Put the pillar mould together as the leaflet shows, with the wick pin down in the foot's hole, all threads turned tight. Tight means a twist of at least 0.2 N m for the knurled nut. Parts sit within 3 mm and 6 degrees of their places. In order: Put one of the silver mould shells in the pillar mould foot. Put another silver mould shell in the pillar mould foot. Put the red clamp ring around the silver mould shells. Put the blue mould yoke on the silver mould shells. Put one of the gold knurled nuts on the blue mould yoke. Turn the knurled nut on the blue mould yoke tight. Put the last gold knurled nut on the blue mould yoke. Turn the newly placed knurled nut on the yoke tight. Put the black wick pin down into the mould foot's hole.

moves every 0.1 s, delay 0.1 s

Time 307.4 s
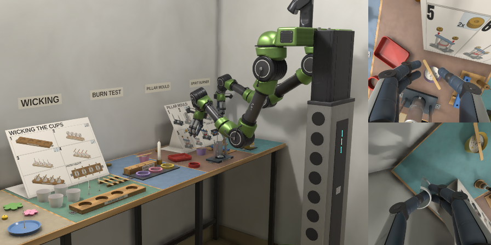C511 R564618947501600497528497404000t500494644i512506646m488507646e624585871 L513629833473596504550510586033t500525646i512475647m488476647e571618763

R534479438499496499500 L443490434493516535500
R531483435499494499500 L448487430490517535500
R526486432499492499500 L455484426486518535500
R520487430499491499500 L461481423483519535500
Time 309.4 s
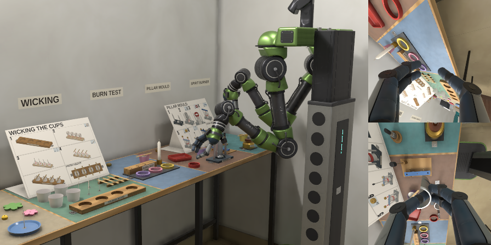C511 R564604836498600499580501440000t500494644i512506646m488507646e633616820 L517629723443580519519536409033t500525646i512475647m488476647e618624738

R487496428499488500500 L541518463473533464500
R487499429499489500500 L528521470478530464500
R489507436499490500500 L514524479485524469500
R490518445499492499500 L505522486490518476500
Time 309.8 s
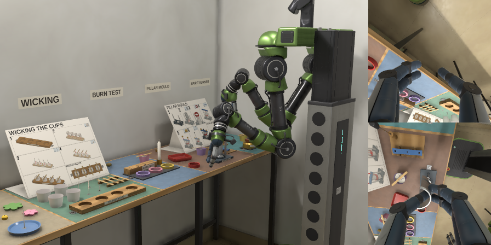C511 R559603814498600498587501451000t500494644i512506646m488507646e630614811 L530636711482598506491504400033t500525646i512475647m488476647e615624738

R494535462499493498500 L501515493495511485500
R497548478499495497500 L500507497
R498557492500496497500
R498558500500498497500t500510496i500490495m500491496
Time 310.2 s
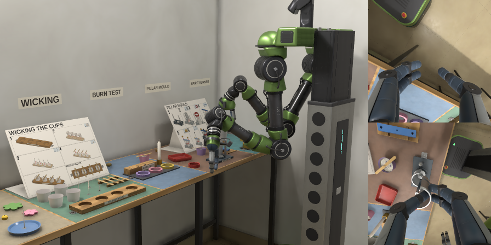C511 R556614801501600498591498458000t500494644i512506646m488507646e633616806 L530641708500600501479500402033t500525646i512475647m488476647e610625737

R497549503
R497536503500500499500
R498521502
R500510501
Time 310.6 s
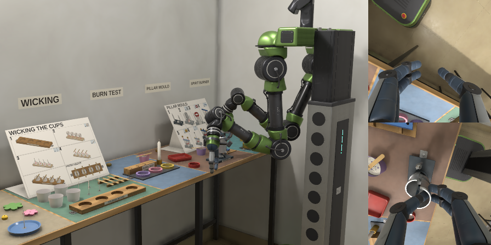C511 R555629802504600498591496459000t500493645i512505646m488507646e640619807 L530641708500600500479500402033t500525646i512475647m488476647e610625737

hold
hold
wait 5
R502500501 L502499501
hold
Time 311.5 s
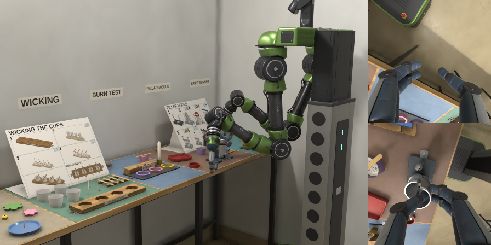C511 R555631802504600498591496459000t500493645i512505646m488507646e641620808 L530641708500600500479500402033t500525646i512475647m488476647e610625737

hold
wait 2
R501500501
R500502502499501500500
R499504503
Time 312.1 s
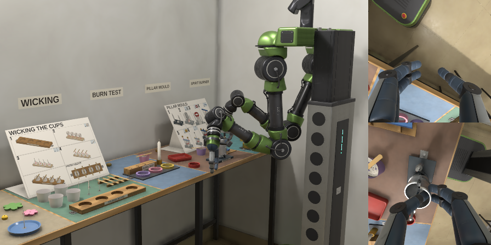C511 R555631803504600498591496459000t500493645i512505646m488507646e642620808 L530641708500600500479500402033t500525646i512475647m488476647e610625737

R498505504499501499500
R498505504
R498505503
R499506502
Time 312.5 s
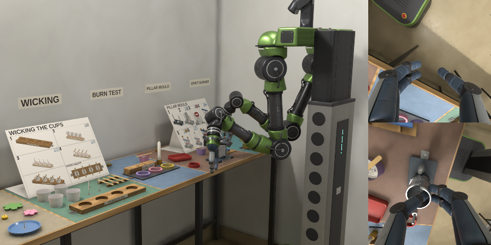C511 R554633804505600497591494458000t500493645i512505646m488507646e641620808 L530641708500600500479500402033t500525646i512475647m488476647e610625737

R500506501
R501506501
R501506500
R501505500
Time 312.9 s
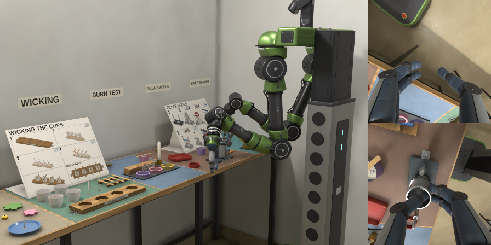C511 R554635804505600497591494458000t500493645i512505646m488507646e642620809 L530641708500600500479500402033t500525646i512475647m488476647e610625737

R501504500
hold
hold
R501499500
hold
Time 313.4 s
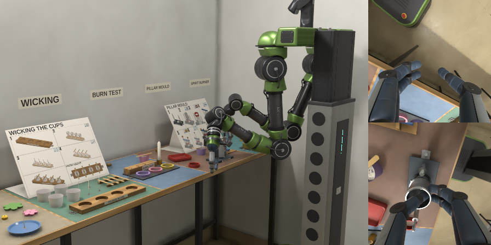C511 R553636804505600497591494458000t500493645i512505646m488507646e642620809 L531641708500600500479500402033t500525646i512475647m488476647e610625737

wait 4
Rt500508496i500493497m500493497
Rt500503499i500498499m500498499
Rt500499500i500501500m500501500
Rt500498500i500502500m500502500
Rt500496500i500503500m500503500
Rt500496500i500504500m500504500
Rt500494500i500506500m500505500
Rm500503500
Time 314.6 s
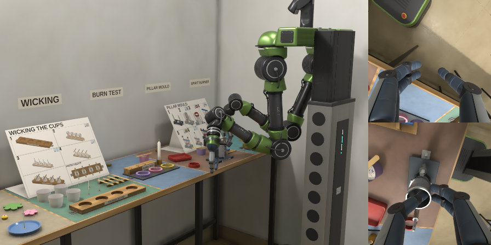C511 R553636804505600497591494458003t500490645i512509646m488511646e642620809 L530641708500600500479500402033t500525646i512475647m488476647e610625737

hold
hold
hold
hold
R502489500t500491500i500509500m500510500
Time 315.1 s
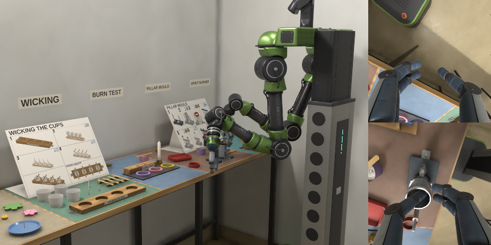C511 R553636804505600497591494458012t500485645i512514646m488513646e642620809 L530641708500600500479500402033t500525646i512475647m488476647e610625737

R501476500t500482500i500518500m500518500
R501458500t500475500i500525500m500525500
R499446498500499500500t500479500i500522500m500521500
R494444494500498500500i500514500m500514500
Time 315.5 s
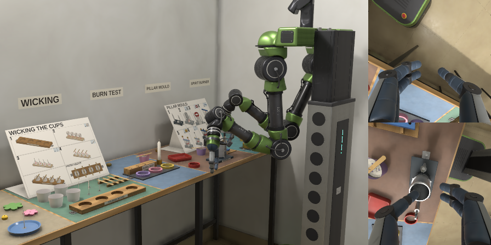C511 R553628804505600497591495458049t500466645i512532647m488532646e640619808 L531641708500600500479500402033t500525646i512475647m488476647e610625737

R486449488500497501500
R475468479501497501500
R465489470501496501500
R457511464501495501500
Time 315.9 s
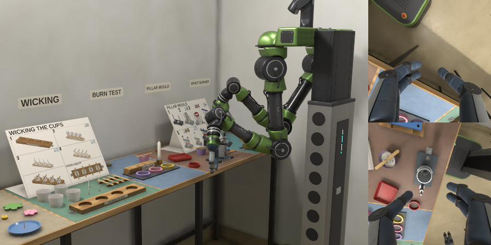C511 R548614800504600497592495461067t500457645i512542647m488542646e629613806 L530641708500600500479500402033t500525646i512475647m488476647e610625737

R454525462501494502500
R453534461501494502500
R453538460500494503500
R452539460500494503500
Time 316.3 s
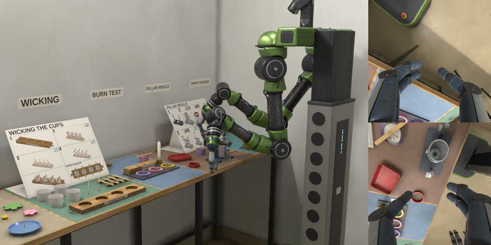C511 R532621788503600499594497467068t500457645i512542647m488542646e621608801 L530641708500600500479500402033t500525646i512475647m488476647e610625737

R453540461500494503500
R458541465500495503500
R465542470500496503500
R477538480
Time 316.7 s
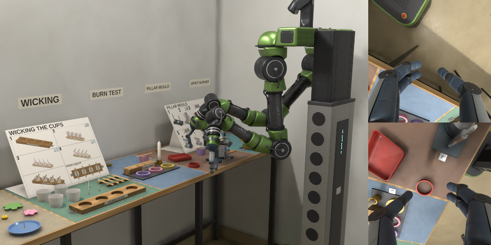C511 R517634777502600500596498472068t500457645i512542647m488542646e614601796 L530641708500600500479500402033t500525646i512475647m488476647e610625737

R488531489500498502500
R496520496
hold
hold
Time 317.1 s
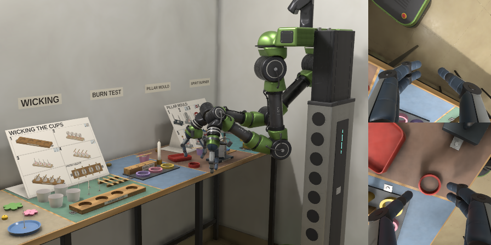C511 R512644773500600500597500474068t500457645i512542647m488542646e611598793 L530641708500600500479500402033t500525646i512475647m488476647e610625737

hold
hold
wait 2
R501507500
R500515499
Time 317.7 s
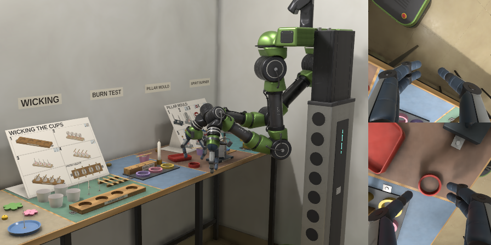C511 R512644773500600500597500474068t500457645i512542647m488542646e612598793 L530641708500600500479500402033t500525646i512475647m488476647e610625737

R500523499
R501525499
R501522500
R502517500
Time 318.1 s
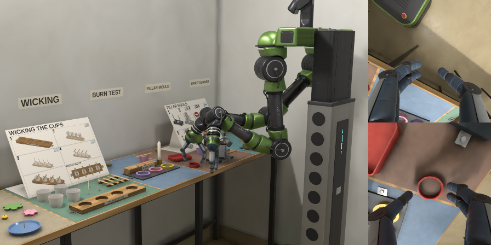C511 R512650773500600500597500474068t500457645i512542647m488542646e612598793 L530641708500600500479500402033t500525646i512475647m488476647e610625737

hold
hold
hold
hold
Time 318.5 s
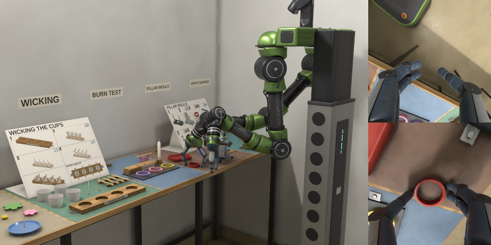C511 R512655773500600500597500474068t500457645i512542647m488542646e612599793 L530641708500600500479500402033t500525646i512475647m488476647e610625737

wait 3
Rt500505500i500495500m500495500
hold
Rt500505500m500495500
Rt500505500i500495500m500495500
Rt500505500i500495500m500495500
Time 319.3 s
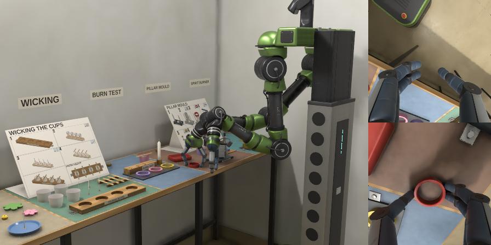C511 R512655773500600500597500474059t500462645i512538647m488537646e612599793 L530641708500600500479500402033t500525646i512475647m488476647e610625737

Rt500505500i500495500m500495500
Rt500501500i500499500m500500501
Rt500506499i500496499m500496499
R501500501t500512498i500491499m500492499
Rt500516497i500488498m500488498
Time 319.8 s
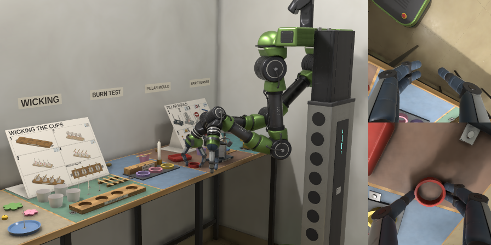C511 R512655773500600500597500474054t500464645i512536647m488535647e612599793 L530641708500600500479500402033t500525646i512475647m488476647e610625737

Rt500515497i500488498
Rt500516497i500486498m500487498
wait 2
R501490500
R501478500
R501461500
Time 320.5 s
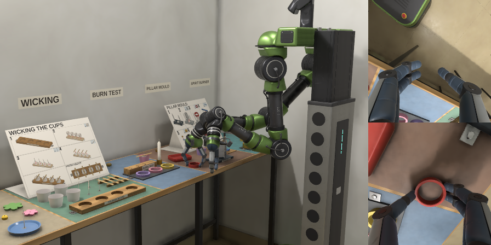C511 R512655773500600500597500474051t500466645i512535647m488534646e612599794 L530641708500600500479500402033t500525646i512475647m488476647e610625737

R503448501500501500500
R508440506500502500500
R514437512500504500500
R524442522500505500500
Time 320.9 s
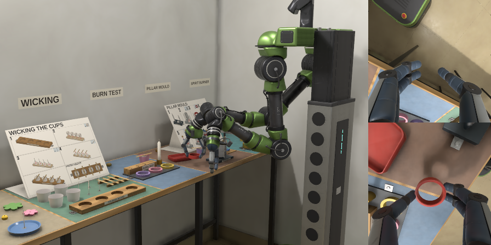C511 R512640773500600500596500474051t500466645i512535647m488534646e611598793 L530641708500600500479500402033t500525646i512475647m488476647e610625737

R533450530500506500500
R542463539500506499500
R548474543500507499500
R550481547500507499500
